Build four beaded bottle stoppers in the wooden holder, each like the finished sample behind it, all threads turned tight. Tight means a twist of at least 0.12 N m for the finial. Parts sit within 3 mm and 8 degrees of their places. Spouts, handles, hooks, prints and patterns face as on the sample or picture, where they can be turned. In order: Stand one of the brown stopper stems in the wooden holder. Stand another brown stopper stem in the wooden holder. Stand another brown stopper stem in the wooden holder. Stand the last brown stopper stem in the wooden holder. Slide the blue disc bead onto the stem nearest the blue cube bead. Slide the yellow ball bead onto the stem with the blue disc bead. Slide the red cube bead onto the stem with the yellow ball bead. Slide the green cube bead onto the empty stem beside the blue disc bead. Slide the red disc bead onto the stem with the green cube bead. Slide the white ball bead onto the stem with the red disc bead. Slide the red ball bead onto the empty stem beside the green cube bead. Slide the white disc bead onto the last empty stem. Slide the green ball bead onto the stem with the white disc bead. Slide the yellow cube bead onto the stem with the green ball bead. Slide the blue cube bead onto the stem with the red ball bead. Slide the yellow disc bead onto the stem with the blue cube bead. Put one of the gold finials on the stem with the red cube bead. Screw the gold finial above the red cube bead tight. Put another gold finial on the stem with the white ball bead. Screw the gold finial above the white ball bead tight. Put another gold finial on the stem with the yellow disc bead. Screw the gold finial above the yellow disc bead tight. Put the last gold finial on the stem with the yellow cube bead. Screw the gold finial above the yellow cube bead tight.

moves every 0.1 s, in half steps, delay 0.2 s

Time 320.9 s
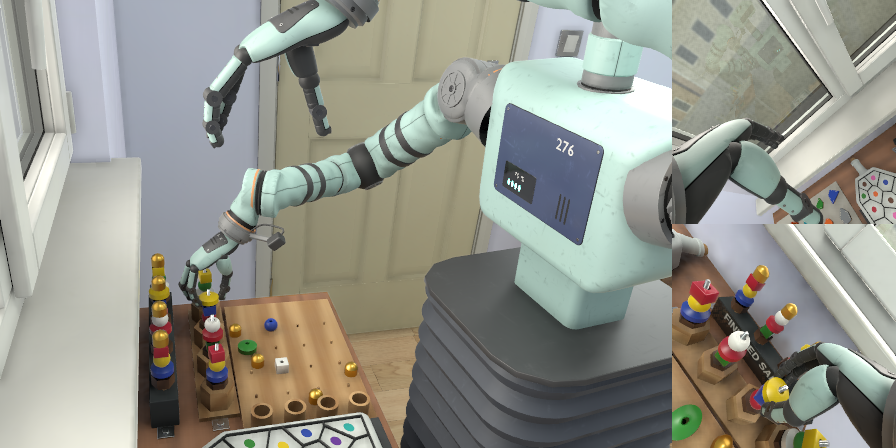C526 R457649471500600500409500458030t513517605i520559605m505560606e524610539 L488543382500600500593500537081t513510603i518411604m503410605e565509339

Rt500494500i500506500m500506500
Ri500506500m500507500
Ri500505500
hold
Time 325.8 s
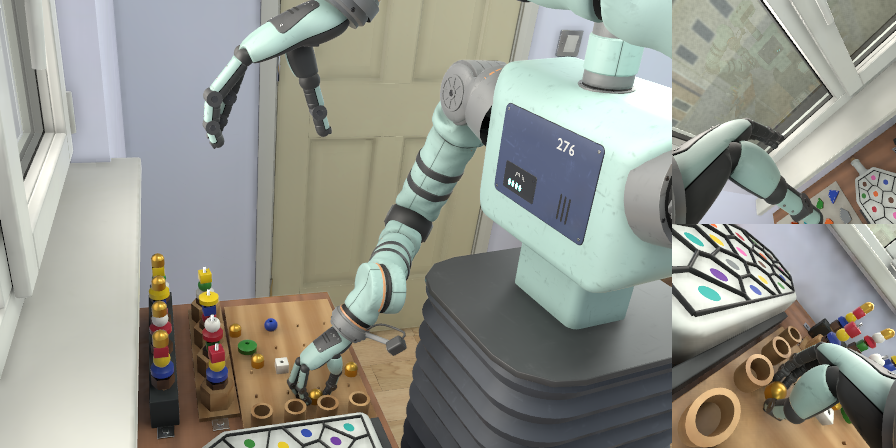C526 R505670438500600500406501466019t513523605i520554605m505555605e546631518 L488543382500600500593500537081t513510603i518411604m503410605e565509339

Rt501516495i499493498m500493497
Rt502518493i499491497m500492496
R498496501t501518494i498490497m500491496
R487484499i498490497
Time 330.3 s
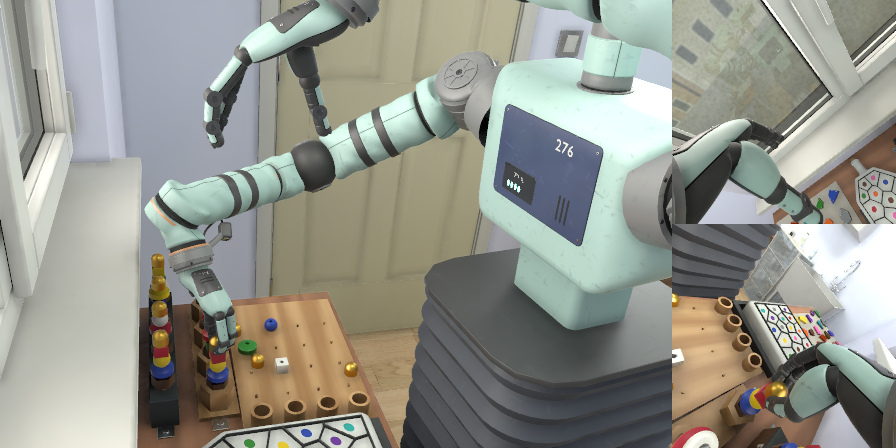C526 R466644435500600501543501410015t513525604i521553605m505553605e500602510 L488543382500600500593500537081t513510603i518411604m503410605e565509339

R504500499500604500500
R504500499499606502500e538534525
R504500499499606502500
R504498499498604501500e540548474
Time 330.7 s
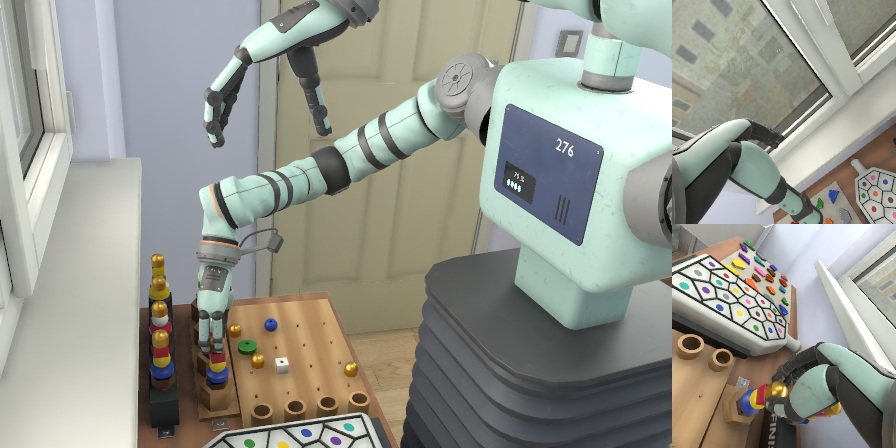C526 R466644435501600501475502403015t513525604i521553605m505553605e506606519 L488543382500600500593500537081t513510603i518411604m503410605e565509339

R502498499500604500500
R501498498501608502500
R501498498501608502500
R501498498502606501500t502510497m500495498
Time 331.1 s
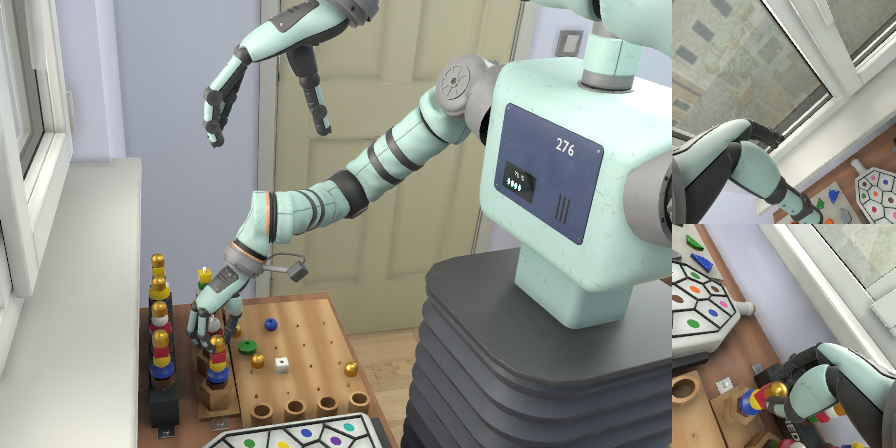C526 R466644435501600500409501459015t513525604i521553605m505553605e517619510 L488543382500600500593500537081t513510603i518411604m503410605e565509339

R502498499502602501500e542526384
R504498499502584501500
R504498499502560501500
R504498501502532501500t502512496i498494498e511498459
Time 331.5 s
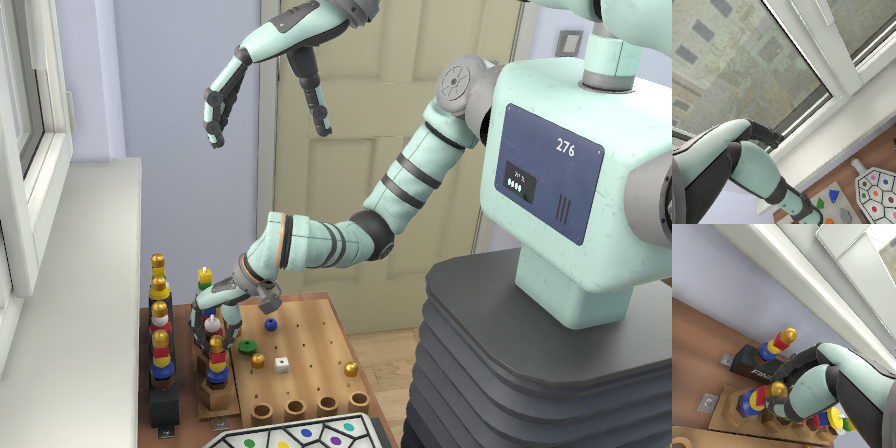C526 R466644435501600500403501524015t513525604i521553605m505553605e525625492 L488543381500600500593500537081t513510603i518411604m503410605e565509339

hold
R501498502500502500500
Rt502514496i499493498m500494498
R502498501t502515495i499492497m500493497
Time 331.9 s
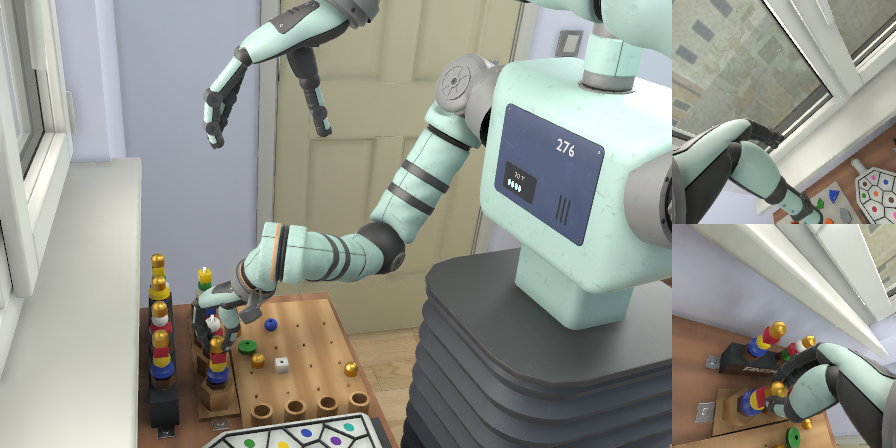C526 R466644434500600501410500544015t513525604i520553605m505553605e528625482 L488543381500600500593500537081t513510603i518411604m503410605e565509339

Rt501512496i499494498m500495498
Rt500504499i499498499m500498499
R502498501500498500500t500499500i499501500m500501500
R502498501500494500500t500498500i500501500m500501500
R502498501500488500500t500498500i500502500m500502500
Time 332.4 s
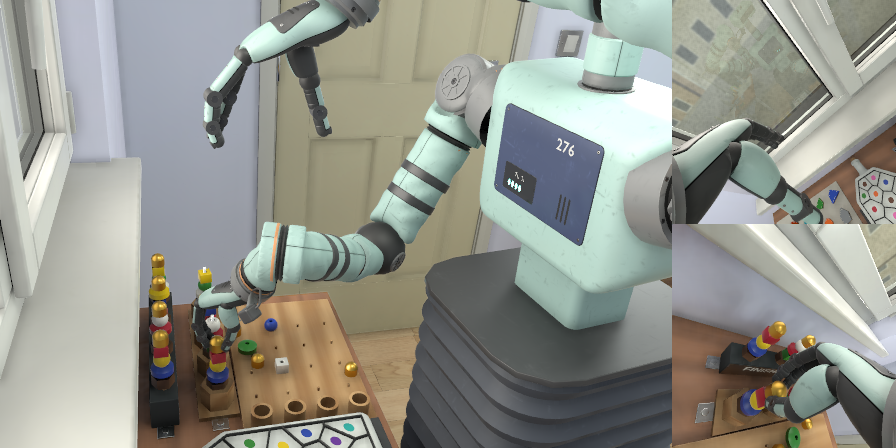C526 R466644435500600500410500544016t513525604i520553605m505554605e528625482 L488543381500600500593500537081t513510603i518411604m503410605e565509339

R502498501500472500500t500498500i500502500m500503500
R501498502498452501500t500497500i500503500m500504500
R499496502498430501500t500498500i500503500e453480597
R501496504499412498500
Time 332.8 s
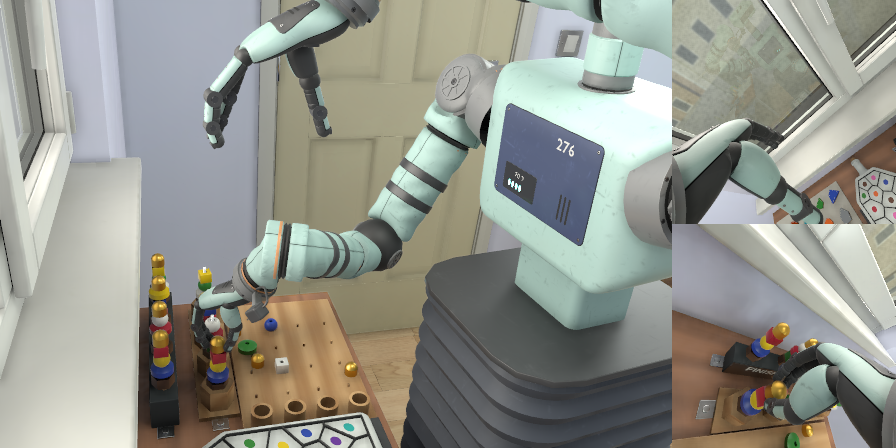C526 R467644434500600501406500533020t513523604i520555605m505556605e527626486 L488543381500600500593500537081t513510603i518411604m503410605e565509339

R503496503499404498500t500499500
R501496504498404499500
R501496502498404499500
R500494500498404499500
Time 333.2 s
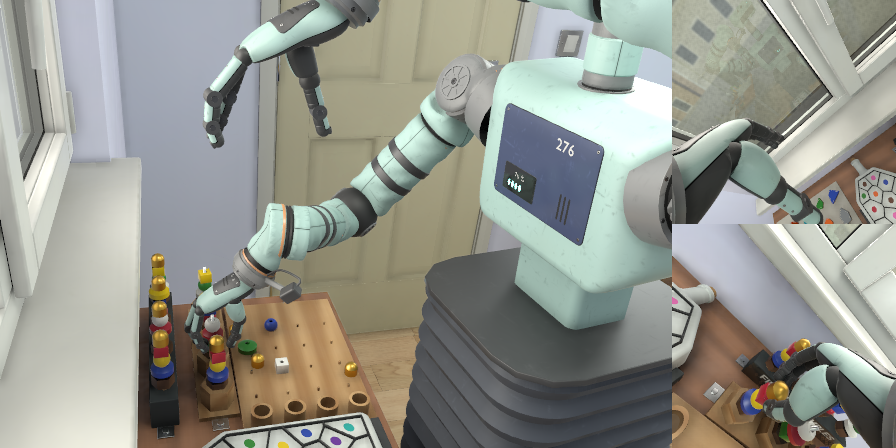C526 R467644435500600501404500472025t513521604i520558605m505559605e516619508 L488543382500600500593500537081t513510603i518411604m503410605e565509339

R500494500498404499500
R500494500498404499500t500499500i500501500
R498494501498404499500e465462495
R498496501498404499500
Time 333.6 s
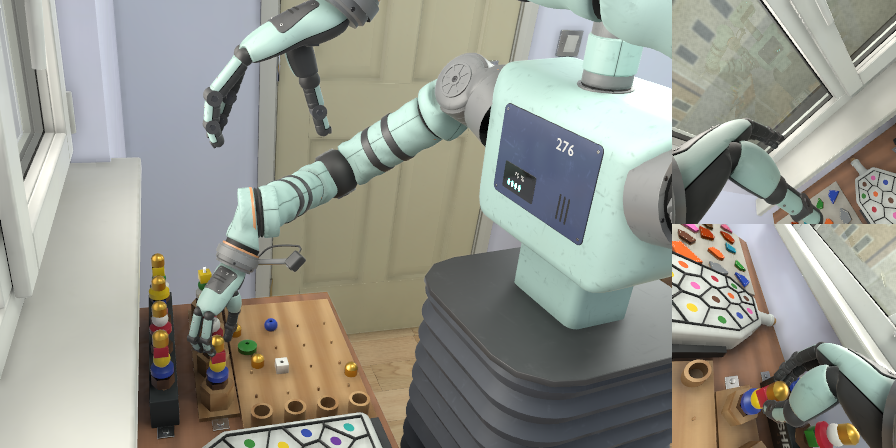C526 R467644435500600501448501415026t513520604i520558605m505559605e508607521 L488543382500600500593500537081t513510603i518411604m503410605e565509339

R500494500498404501500
R501494498500404500500
R501496498500404500500
R501494498499408498500
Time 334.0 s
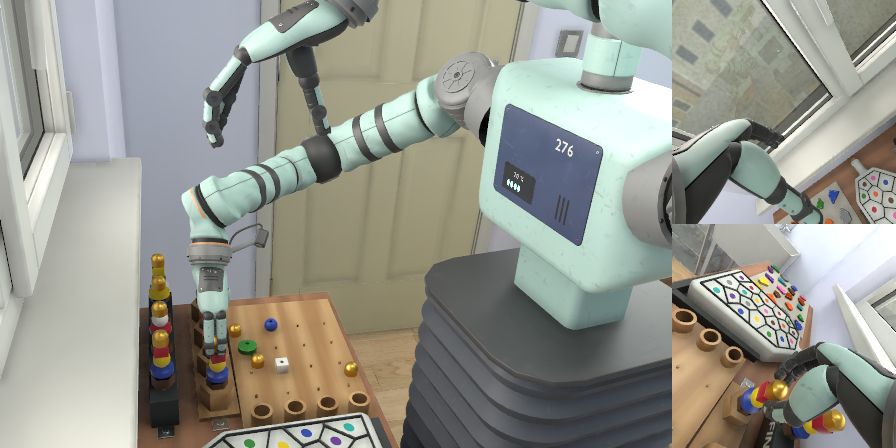C526 R466644435500600500518500402027t513520604i520559605m505559605e500600517 L488543382500600500593500537081t513510603i518411604m503410605e565509339

R503494497500424500500
R504496499500446500500
R504496501500472500500
R502496501
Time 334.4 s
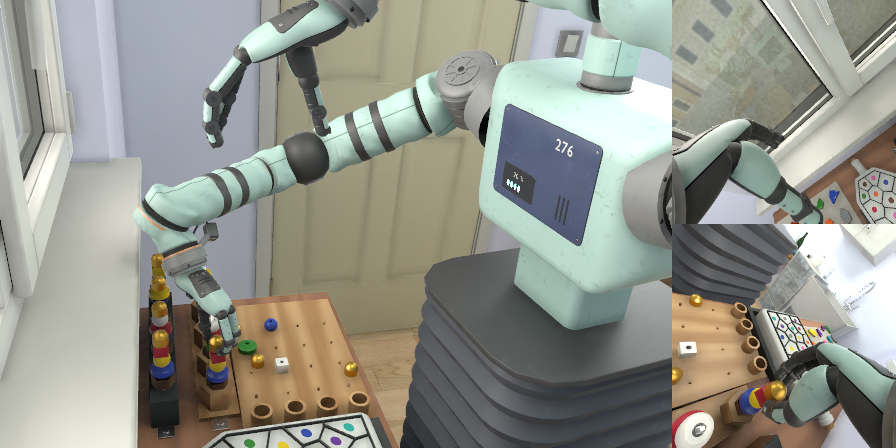C526 R466644435500600500575500434027t513520604i520559605m505559605e494594502 L488543382500600500593500537081t513510603i518411604m503410605e565509339

hold
hold
Rt500502500i500498500m500498500
Rt500504500i500496500m500496500
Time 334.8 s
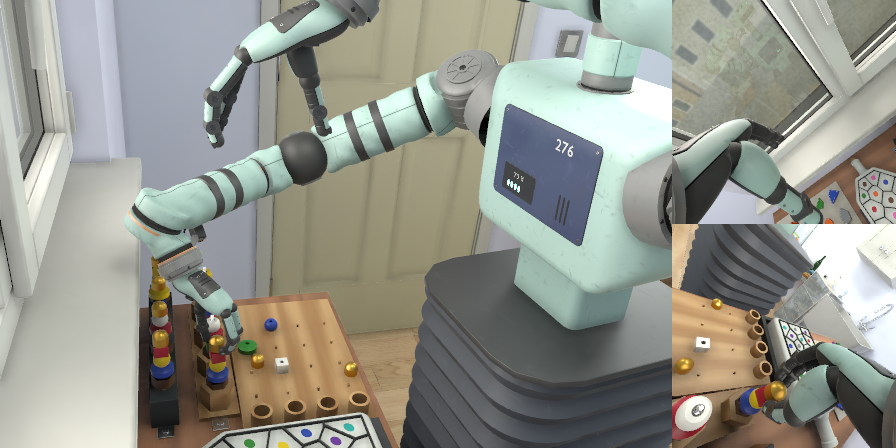C526 R466644435500600500583499444027t513520604i520559605m505559605e493593499 L488543382500600500593500537081t513510603i518411604m503410605e565509339

R502496499500498500500
Rt500503500i500496500m500496500
Rt500503500i500496500
Rt500501500i499500500m500499500
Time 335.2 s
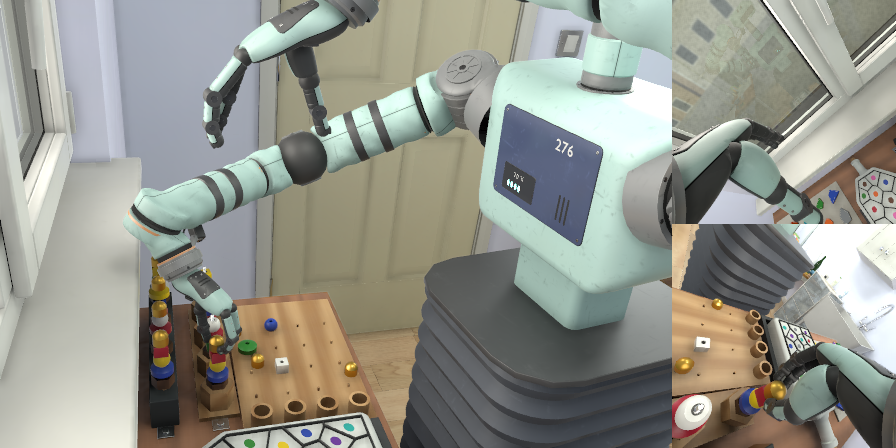C526 R466644435501600500583499445020t513523604i520556605m505555605e493593498 L488543382500600500593500537081t513510603i518411604m503410605e565509339

R502498501t501509498i499497499m500497499
Rt501515495i499494498m500494497
R502498499500504500500t501516495i499493498m500493497
R502498499500516500500t501515495i499491498m499492497
R502496501501530502500
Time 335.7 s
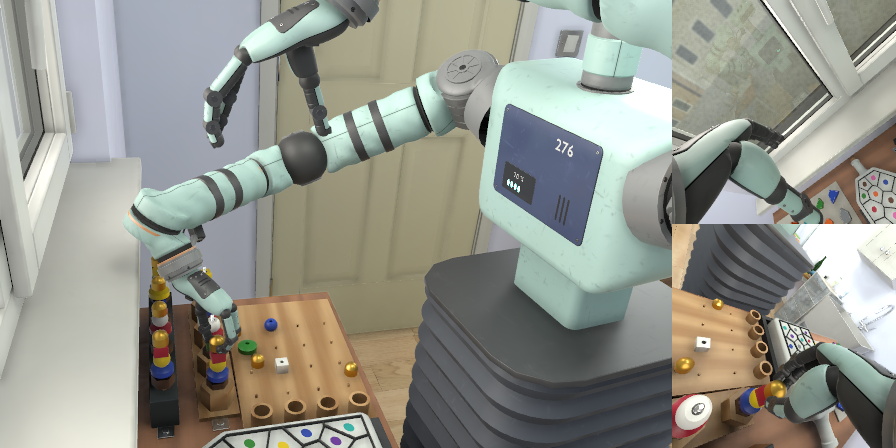C526 R466644435501600500583499444015t513526604i520554605m506553604e493593498 L488543382500600500593500537081t513510603i518411604m503410605e565509339

R504498501501548502500t502515495
R503498503500566500500
R503498503500584500500t503517494i499491497m500492497e531528564
R502498501500598500500
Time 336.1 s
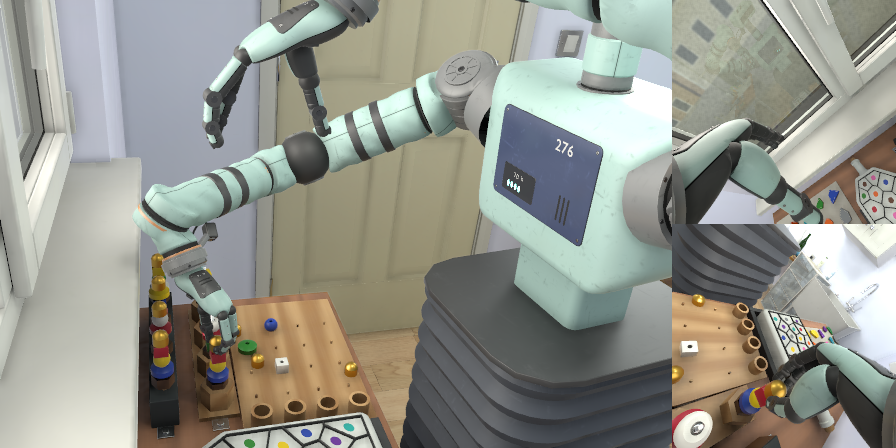C526 R466644435500600500568500427014t512526604i520553605m505552604e495595505 L488543382500600500593500537081t513510603i518411604m503410605e565509339

R502498501500602500500m500493497
R504498501500604500500t502516494i498492497e532522547
R506500498498604501500
R504500499499604502500t502515496i498493498m500494498
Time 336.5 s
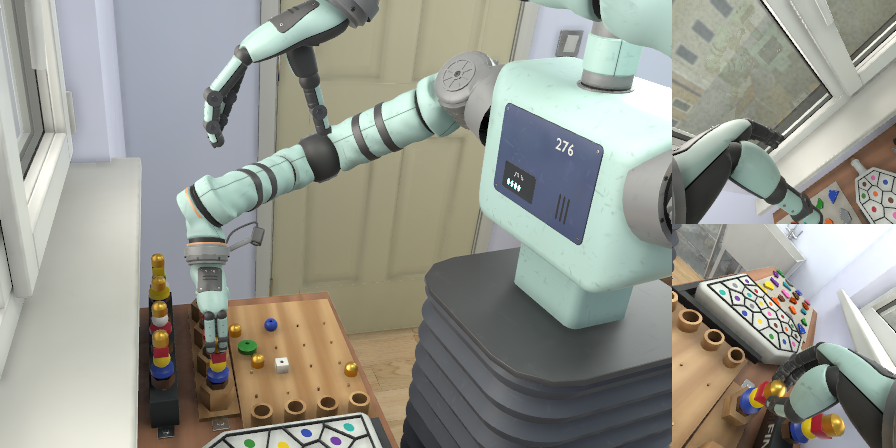C526 R466644435500600501505501400014t512526604i520553605m505552604e501600519 L488543382500600500593500537081t513510603i518411604m503410605e565509339

R504498499501604502500t502515495
R501498498502606499500t502516494i499491497m500493497e534558451
R501500498502606501500t502515495i499491497
R502500499502606501500
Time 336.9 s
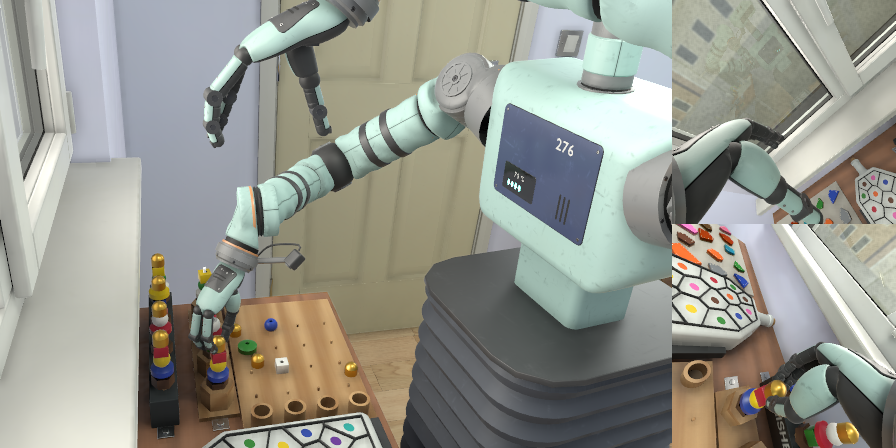C526 R467644435501600500432501426015t512526604i519554605m505552605e508607521 L488543382500600500593500537081t513510603i518411604m503410605e565509339

R502498499502606501500
R504498499502602501500
R506498498502584501500
R504498499504560501500
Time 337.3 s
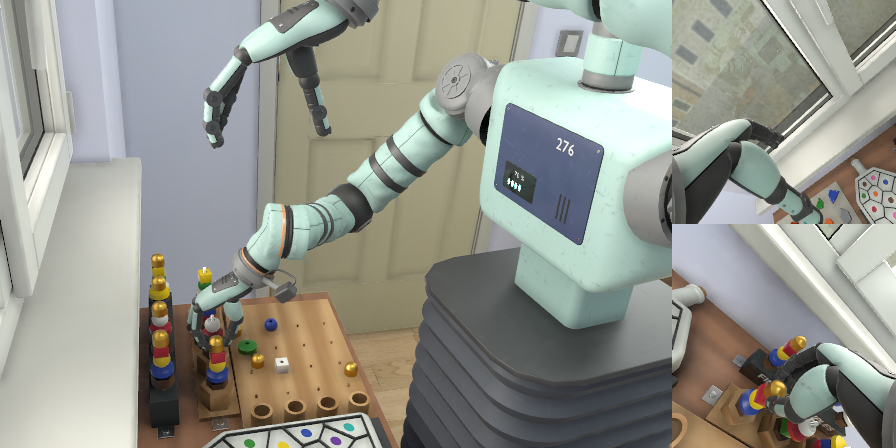C526 R466644435501600499400501498014t512526604i520553605m505552604e517620502 L488543382500600500593500537081t513510603i518411604m503410605e565509339

R504498499504532501500
hold
hold
hold
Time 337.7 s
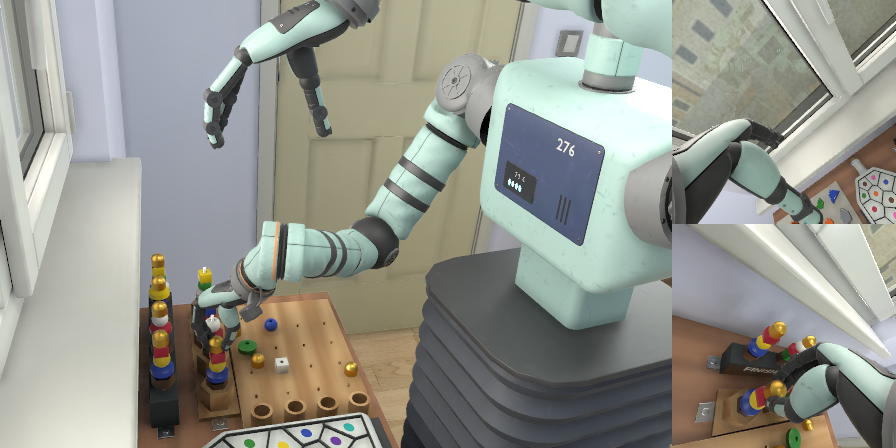C526 R466644435500600500410500544014t512526604i520553605m505552604e526625484 L488543381500600500593500537081t513510603i518411604m503410605e565509339

Rt502511496i499494498m500495498
R502498499500498500500t501504499i500498499m500498499
R502498499500494500500t500499500i500501500m500501500
R502498501500486500500t500499500i500501500
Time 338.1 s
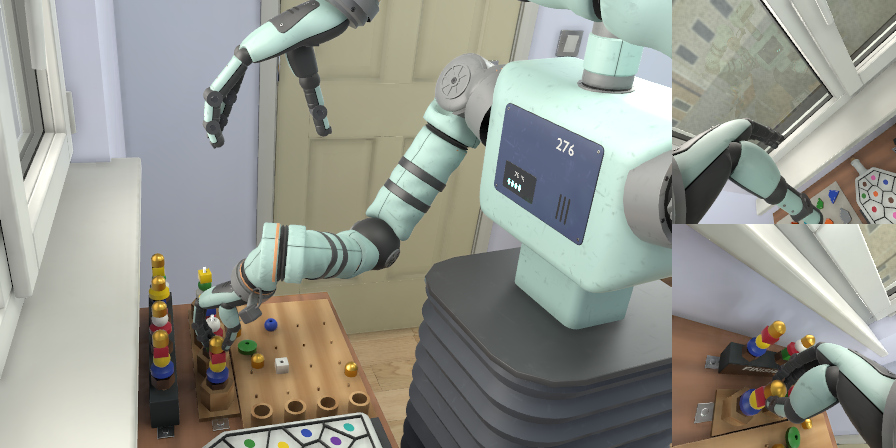C526 R466644435500600500410500544015t512526604i520553605m505552604e526625484 L488543382500600500593500537081t513510603i518411604m503410605e565509339

R501498502500470500500t500498500i500502500m500502500e473494545
R501498502499452498500t500498500i500502500m500503500
R501498504499432498500t500497500i500503500m500504500
R501496504498414501500e444454609
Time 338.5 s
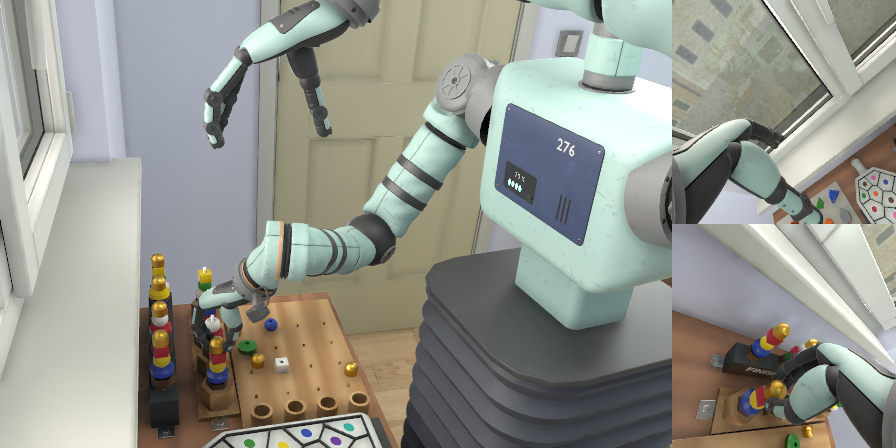C526 R466644434500600501405499532018t512523604i520555605m505554604e524624489 L488543381500600500593500537081t513510603i518411604m503410605e565509339

R503496503498404499500m500502500
R503496503499402498500m500502500
R501496502499404498500t500499501m500502501
R500496500498404499500i500501501
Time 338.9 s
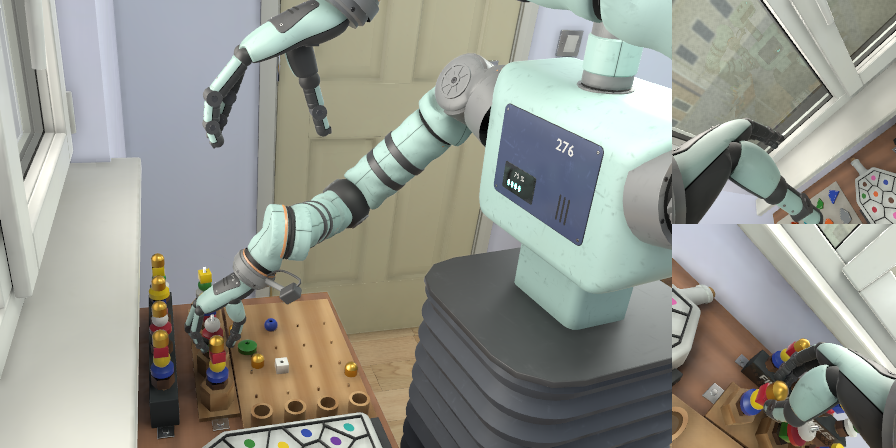C526 R467645435500600501407501463024t512521604i520558605m505558604e511613515 L488543382500600500593500537081t513510603i518411604m503410605e565509339

R500494500498404499500
R500494500498404499500
R498496501498404499500e471466492
R498494501498404499500
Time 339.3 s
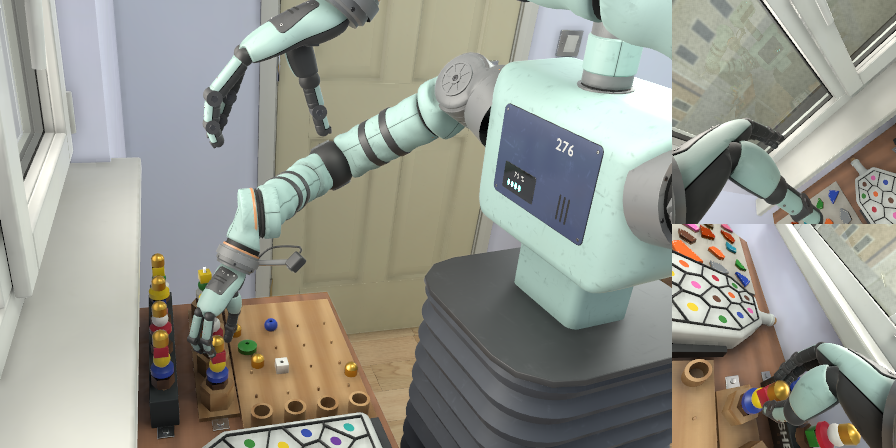C526 R467644435500600502455501410027t512520605i520559606m505559605e503600523 L488543382500600500593500537081t513510603i518411604m503410605e565509339

R500494500498404499500
R500494500500404500500
R503496497500404500500
R503496497500406500500
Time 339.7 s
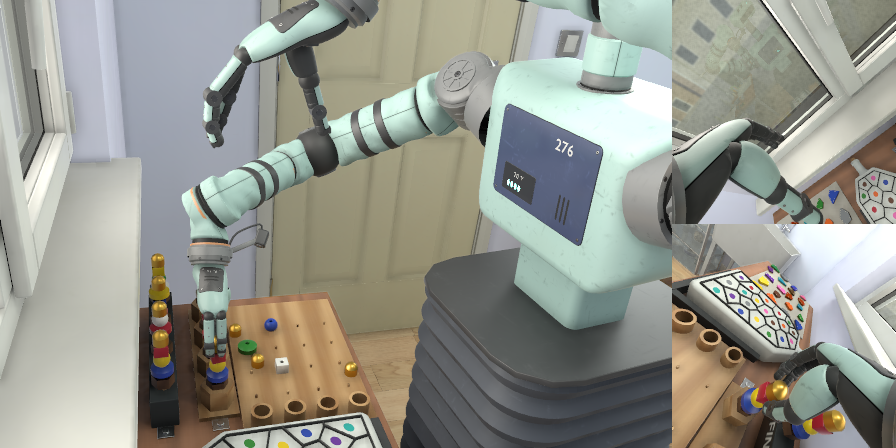C526 R466644435500600501518501402027t512520605i520559606m505559605e499597518 L488543382500600500593500537081t513510603i518411604m503410605e565509339

R501496498500424500500
R502494499500446500500
R504496501500472500500
hold
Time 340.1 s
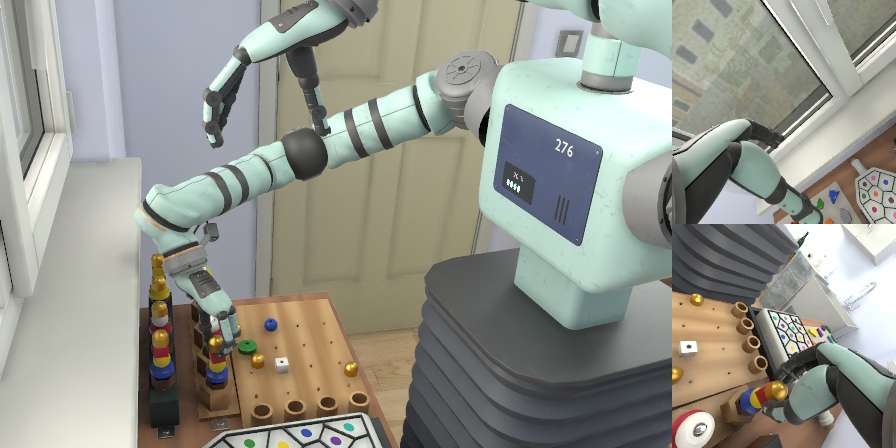C526 R466644435500600500575500434027t512520605i520559606m505559605e493593503 L488543382500600500593500537081t513510603i518411604m503410605e565509339

R502496501
R502496501502500499500
hold
hold
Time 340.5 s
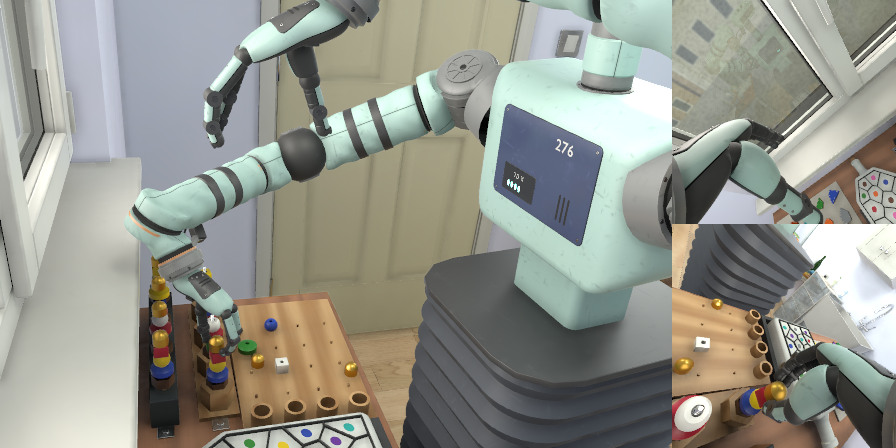C526 R466644435500600500583499444027t512520605i520559606m505559605e492592499 L488543382500600500593500537081t513510603i518411604m503410605e565509339

Rt500504500i500495500m500497500
R502496499t500506500i500493500m500495500
Rm500495500
Rt501503499i500497499m500498499
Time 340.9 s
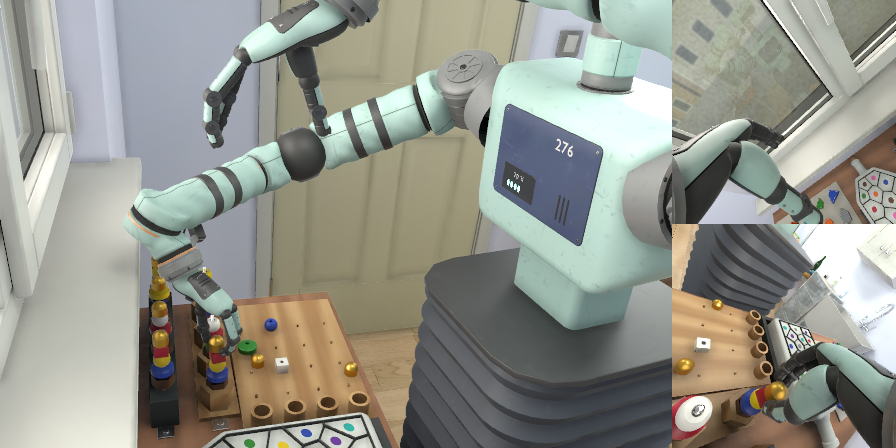C526 R466644435501600500583500444026t512521605i520558606m505559605e492592499 L488543382500600500593500537081t513510603i518411604m503410605e565509339

Rt501509497i499495498m500497498
Rt502514495i499493497m500495497
R502498499501502502500t501514496i499493498m500494498
R502498501501514502500t502516495i499491497m500493498
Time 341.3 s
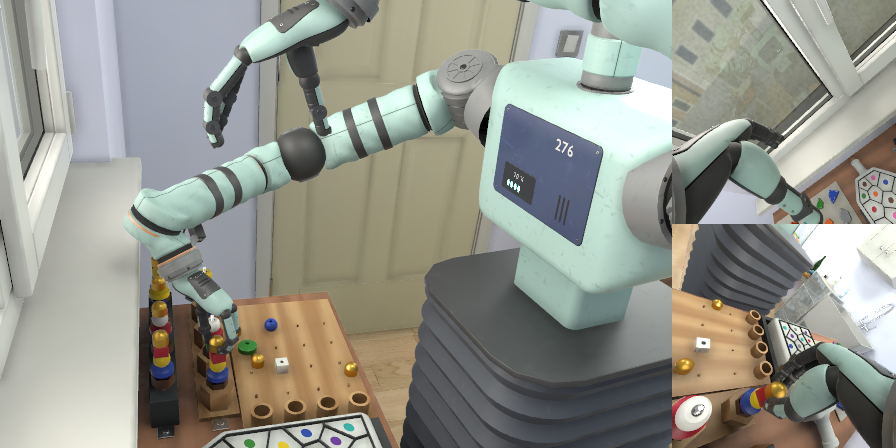C526 R466644435501600500583500444017t512524604i520553605m505555605e492591499 L488543382500600500593500537081t513510603i518411604m503410605e565509339

R502496501500530500500t502516494i498491497
R502496501500550500500t502517494i498490497m499492497
R502496501498566501500
R503498503498584501500
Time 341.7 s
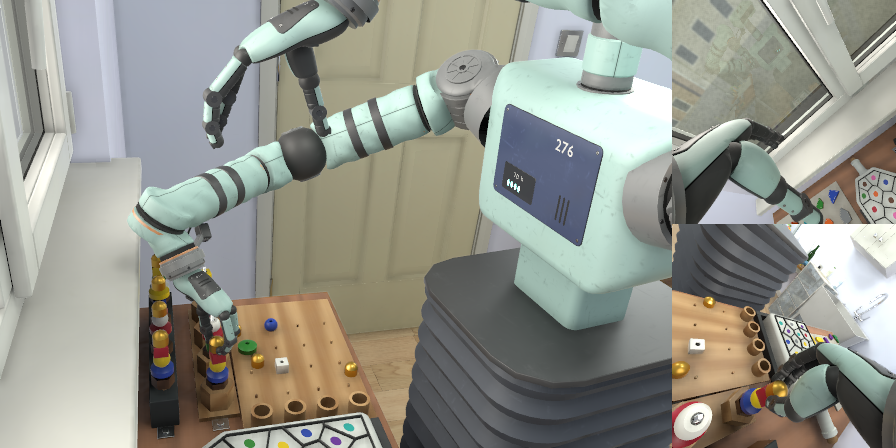C526 R466644435500600501576500435015t513526604i520553605m506554605e493592502 L488543382500600500593500537081t513510603i518411604m503410605e565509339

R503498503500598500500e532522570
R504498501500602500500t502515495i499492497m500493497
R504498499501604502500t502514496i499492498m500493498
R504498499501604502500m500494498e527522528
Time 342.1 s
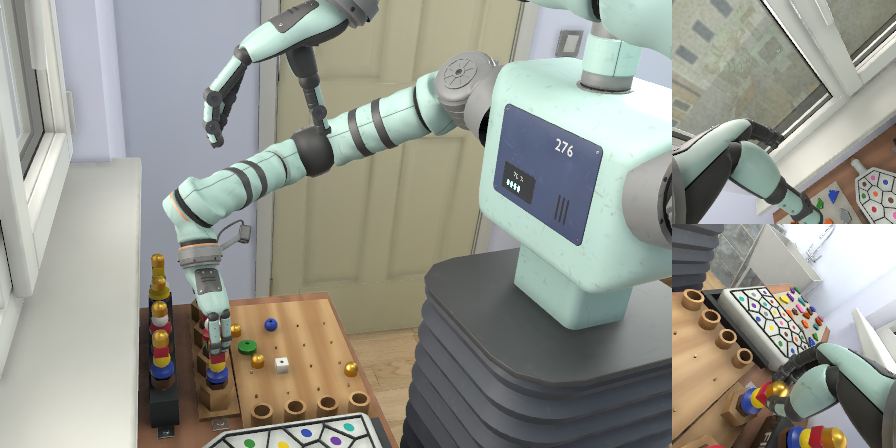C526 R466644435501600501514501401014t512526604i520552605m505554605e500597520 L488543382500600500593500537081t513510603i518411604m503410605e565509339

R504498499498604501500t502514496i498493498
R502498499498604501500t502513496
R502498499501604502500t502511497i499494498m500495498
R502498499502606501500t502510497i499495498m500496498
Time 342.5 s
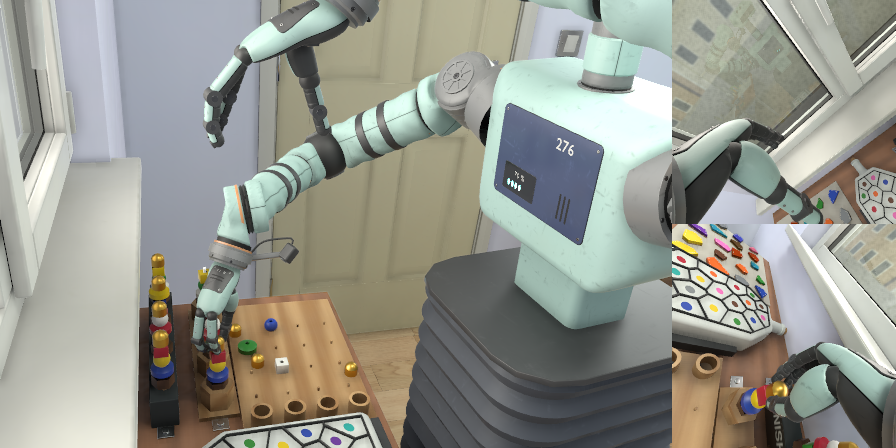C526 R466644435501600501448501415015t512526604i520552605m505554605e504601524 L488543382500600500593500537081t513510603i518411604m503410605e565509339

R501498498502608501500t502509498m500496499
R501498498502606501500i499496499m500497499
R502498499502602501500t502510497i499495499m500496499
R504498501504582501500
